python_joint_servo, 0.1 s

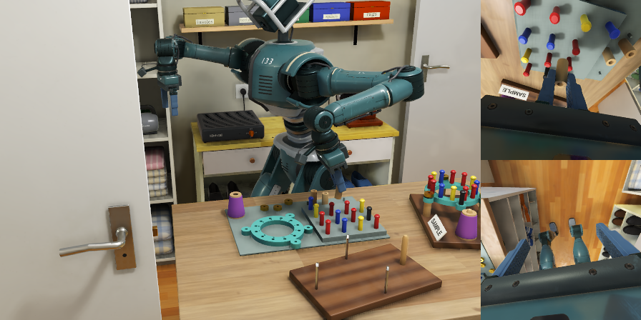R joints 102 27 -87 98 -78 97 -107, 437 -73 240, 0 0 -100, 0 -100 0, 110. L joints 78 121 -90 122 -92 98 -12, 134 528 123, -33 5 -94, -23 -97 3, 18. Torso joints 413. Base. Camera 859 1546 673, -36 -86 -36, -92 40 -3
right.servo_j([1.778, 0.467, -1.512, 1.715, -1.364, 1.692, -1.875])
right.gripper.move(0.110)
left.servo_j([1.368, 2.118, -1.562, 2.137, -1.611, 1.718, -0.214])
left.gripper.move(0.018)
torso.move(0.413)
base.move(0.000, 0.000, 0.000)

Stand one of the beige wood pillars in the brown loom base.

right.servo_j([1.777, 0.467, -1.513, 1.716, -1.364, 1.691, -1.874])
left.servo_j([1.354, 2.039, -1.523, 2.020, -1.660, 1.702, -0.405])
left.gripper.move(0.000)
